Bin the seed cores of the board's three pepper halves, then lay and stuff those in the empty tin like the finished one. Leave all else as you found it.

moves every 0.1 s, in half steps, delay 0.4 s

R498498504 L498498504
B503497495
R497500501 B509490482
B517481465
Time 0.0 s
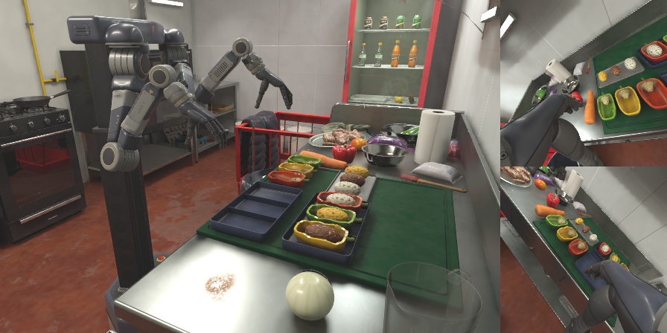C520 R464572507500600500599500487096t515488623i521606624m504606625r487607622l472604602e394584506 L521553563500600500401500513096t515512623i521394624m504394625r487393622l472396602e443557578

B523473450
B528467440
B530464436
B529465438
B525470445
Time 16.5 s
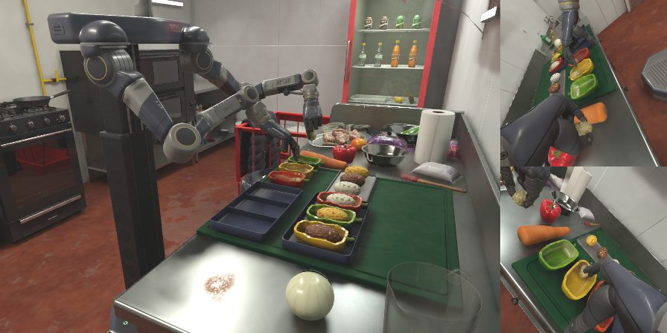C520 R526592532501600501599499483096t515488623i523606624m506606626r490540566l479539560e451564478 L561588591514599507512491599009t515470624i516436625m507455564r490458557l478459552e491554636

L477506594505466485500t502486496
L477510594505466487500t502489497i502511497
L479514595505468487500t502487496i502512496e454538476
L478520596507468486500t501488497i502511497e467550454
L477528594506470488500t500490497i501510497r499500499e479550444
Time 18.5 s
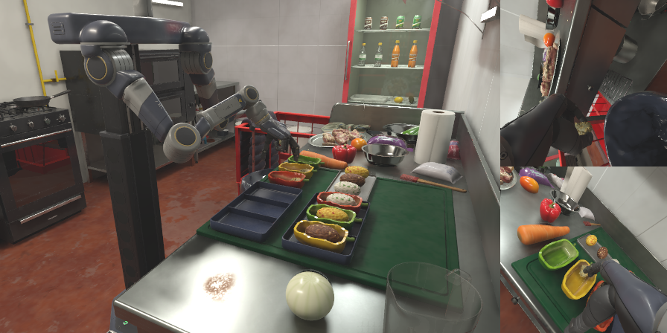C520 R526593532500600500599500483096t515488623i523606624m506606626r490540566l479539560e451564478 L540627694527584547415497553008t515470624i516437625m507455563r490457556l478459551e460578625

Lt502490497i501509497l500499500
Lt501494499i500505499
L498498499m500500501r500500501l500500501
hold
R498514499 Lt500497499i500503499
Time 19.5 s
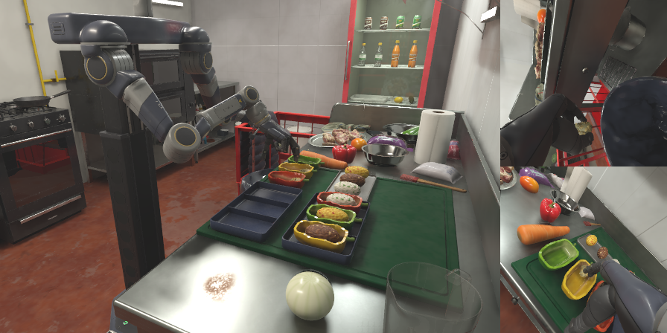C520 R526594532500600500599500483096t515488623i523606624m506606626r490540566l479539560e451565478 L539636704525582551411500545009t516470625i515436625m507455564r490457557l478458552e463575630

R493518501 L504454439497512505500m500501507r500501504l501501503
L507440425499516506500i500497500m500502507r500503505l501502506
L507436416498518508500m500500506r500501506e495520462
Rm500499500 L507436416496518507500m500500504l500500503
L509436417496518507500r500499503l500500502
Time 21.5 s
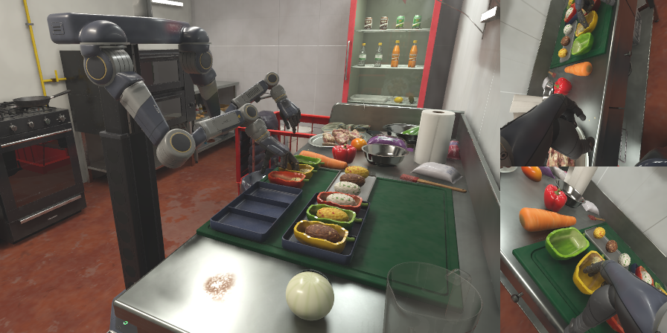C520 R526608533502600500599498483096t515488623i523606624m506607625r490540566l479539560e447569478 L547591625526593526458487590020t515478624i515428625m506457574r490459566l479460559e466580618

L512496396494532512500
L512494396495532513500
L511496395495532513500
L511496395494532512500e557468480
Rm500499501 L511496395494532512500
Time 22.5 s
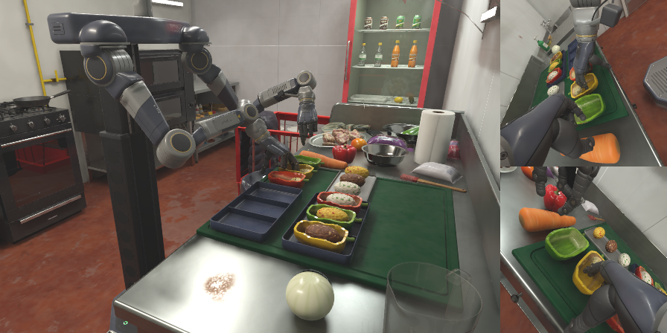C520 R526607533502600500598498483096t515488623i523606624m507606625r490540566l479539560e447569479 L553588566510599505522493597020t515478624i515428625m506457574r490459566l479460559e494568611

L473514412498510504500
L475512431
L479510458
Rm500499500 L488504483
hold
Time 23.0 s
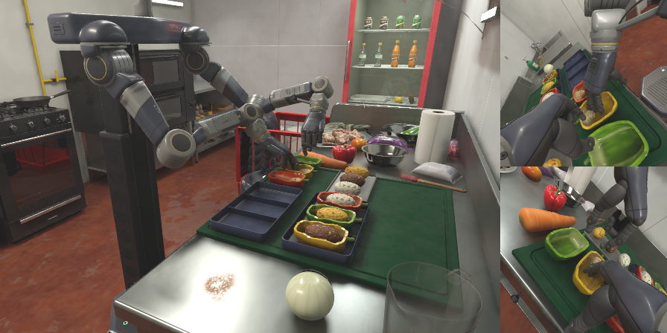C520 R526607533502600500598498483096t515488623i523606624m506606626r490540566l479539560e447569479 L551590536501600501543499590020t515478624i515428625m506457574r490459566l479460559e504561596

hold
hold
L498500499
L498502499t500496500i500504500
L497518501500502500500t500495500i500505500
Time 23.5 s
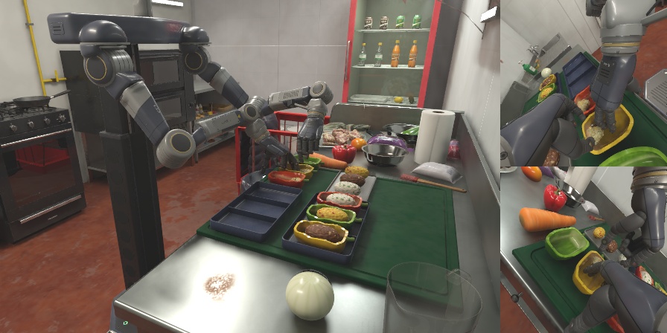C520 R526607533502600500599498483096t515488623i523606624m506607625r490540566l479539560e447569479 L547592526500600501545499589020t515478624i515428625m506457574r490459566l479460559e504562591

L497534501499502502500t500495500i500505500
Rm500498501 L496542498t500499500i500501500
L496540498t500495499i500505499m500499499r500500499
L497534501t500498500i500503500m500499500r500501500
L497524501t500496499i500505499
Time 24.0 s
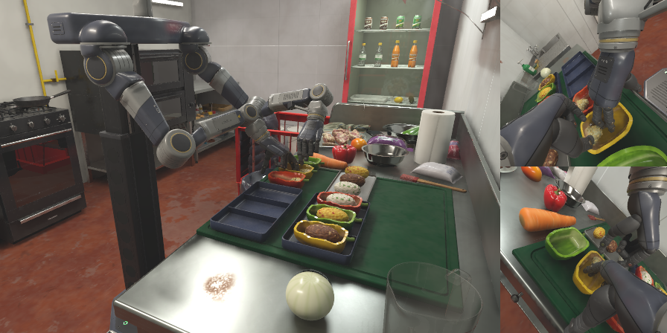C520 R526607533502600500599498483096t515488623i523606624m506607625r490540566l479539560e447569479 L547595526500600500546500589015t515474624i515432625m506457574r490459566l479460559e503563591

L498518499t501495499i501505499m500500498r500500498l500500498
L499516497t500493498i500506498m500500497r500500497
L498514499t500492498i501507498m500500497r500500497l500500497
Lt500491498i501508498m500500497r500500497
Lt500489498i501509498m500500497r500500497l501499498
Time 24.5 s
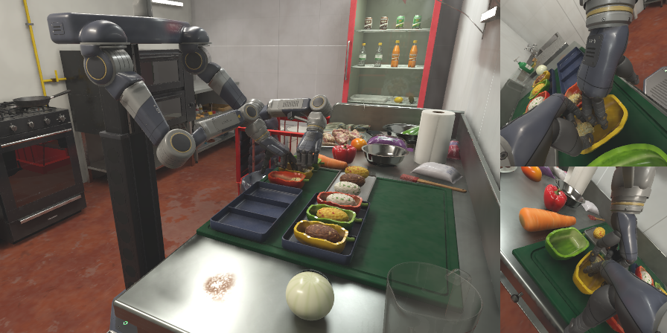C520 R526607533502600500598498483096t515488623i523606624m506607625r490540566l479539560e447569479 L547604526500600500546500589010t515471624i516435625m506456573r490460566l479460559e501565590

Rm500496501 Lt500488497m500500497r500500497l501499498
L498512499t500487497i501511497m500500497r500499497l500499498
hold
Lm500500497r500499498l500499498
Rm500496501
hold
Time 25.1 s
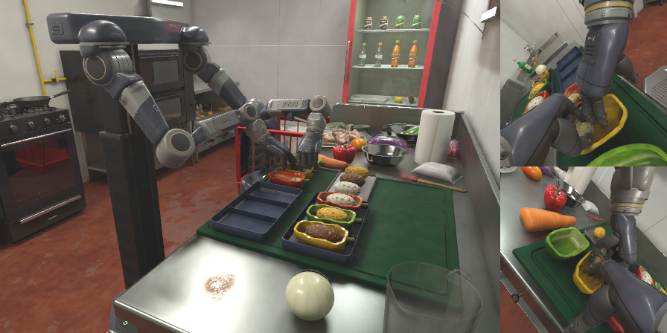C520 R525607533502600500599498483096t515488623i523606624m506607625r490540566l479539560e447569479 L547604526500600500546500589009t516471624i516436625m506456568r490460560l479460555e501565590

Lm500499498r500499498l500500498
hold
Rm500495501
Lt499487497r499498499
L498510499
L498506499
L498500499
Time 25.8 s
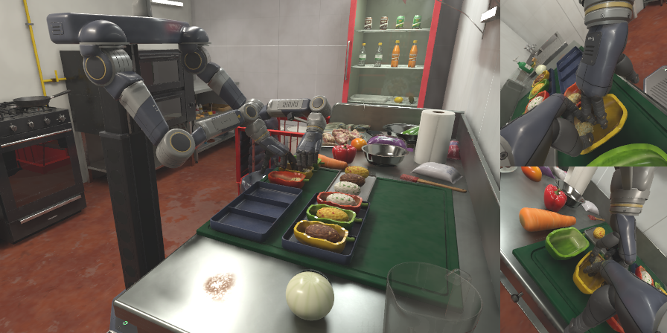C520 R525607533502600500599498483096t515488623i523606624m506607625r490540566l479539560e447569479 L547604526500600500546500589010t516471624i516436625m506455563r490458556l478458551e501565590

L499492497
L502476496e511488505
R496502500 L503458495
R496492500 L505448496
R496482500 L504448497
R498482499m500499500 L501466498t501486496i502513496
Rm500503500
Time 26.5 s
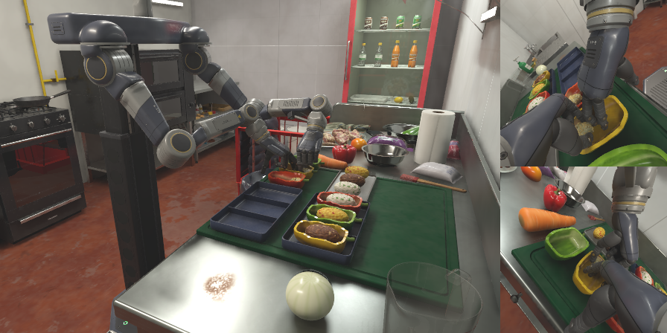C520 R526608533502600500598498483096t515488623i523606624m506607625r490540566l479539560e447569479 L547602526499600500546500589009t515470624i515436625m506455563r490457556l478458550e502564591

Rm500504499
hold
R498496499 L500498504
R498472499500502500500 L508492529
R497448496500504500500 L518484556499498497500
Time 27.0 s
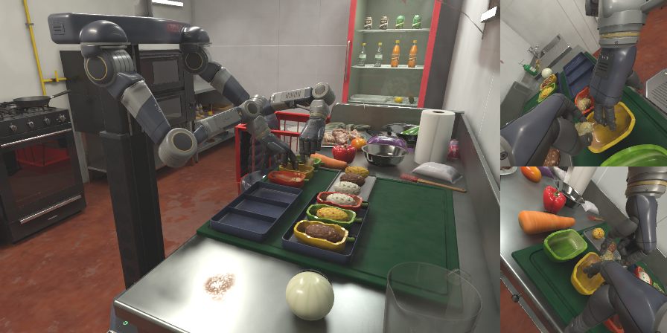C520 R526605533500600500599500483096t515488623i523606624m506604626r490540566l479539560e448568479 L548592525500600500546500589009t514470624i515436625m506455563r490457556l478458550e505561590

R488442476e508486479 L522480581500494496500
R476448450e489496461 L518482597502490496500
R465470428500496500500e462512451 L509486601503484495500
R456492419500494500500e442524450 L499490603505478491500
R461502431 L492496604504472488500
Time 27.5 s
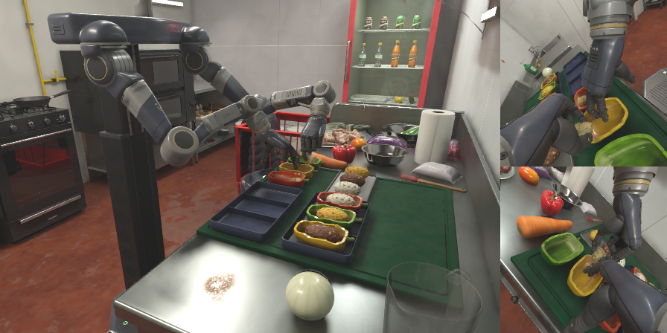C520 R526599532500600500598500481096t515488623i523606624m506606625r490540566l479539560e449566479 L551591532500600500545500589009t514470624i515436625m506455563r490457556l478458550e505561594

R472502450500496500500 L488500604505470487500
R486500475 L485502605506468488500
R495500493 L485502605506468488500
L486502603505468487500
L484502602505468487500
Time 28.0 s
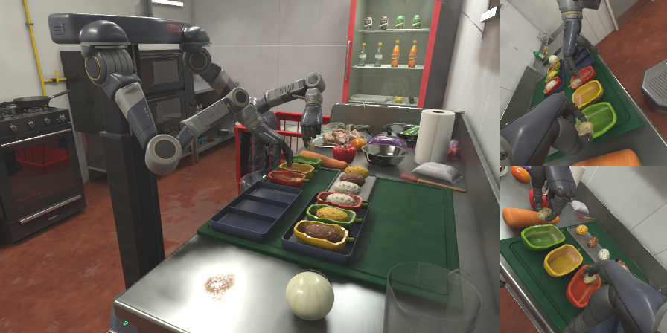C520 R517592515500600501599500484096t515488623i523606624m506607625r490540566l479539560e438570467 L554588560508600502528495596009t514470624i515436625m506455563r490457556l478458550e497567608

L484500602506468488500
L484500602506468488500t503486496
L484504602506468488500e453514512
L486506603505468487500
L486508603505468487500
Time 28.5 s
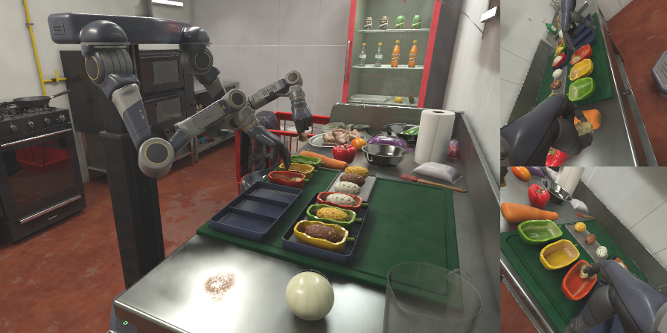C520 R516593511500600500599500485096t515488623i523606624m506607625r490540566l479539560e435571465 L551589590519598511496490599009t514470624i515436625m506455563r490457556l478458550e480575616

L484514602506470488500
L485520600506470488500
L486524598505472487500
L487530597505474489500
L487536597505474489500
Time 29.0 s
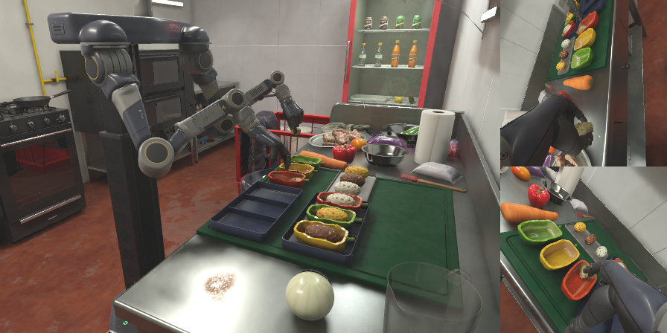C520 R516592511500600500599500485096t515488623i523606624m506607625r490540566l479539560e435571465 L548590620525594522464488593009t515470624i515436625m506455563r490457556l478458550e468579618

L488542595504474488500
L488546590504476488500
L487552588505478491500
L488556586505478491500
L489558584505480491500
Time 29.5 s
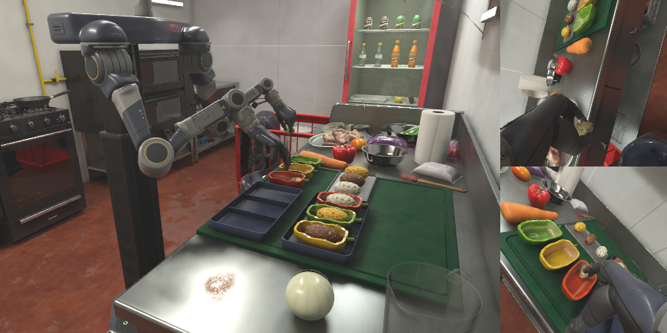C520 R516593511500600500599500485096t515488623i523606624m506607625r490540566l479539560e435571465 L545598649528590533440490579009t515470624i515436625m506455563r490457556l478458550e461582617

L490560582505482491500e497494519
L491562580504482493500
L488562581504482493500
L489562580503482490500
L491560579505482491500
